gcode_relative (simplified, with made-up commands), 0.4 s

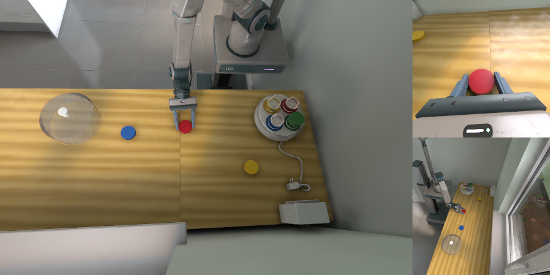R 470 -281 16, 80 8 -60, 10 -99 0, 58. Camera 816 -267 827, -34 9 -94, 4 100 8

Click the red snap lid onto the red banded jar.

G91 G1 X-0.3 Y13.3 Z37.2 A0.1 B0.0 C2.4 S48.4
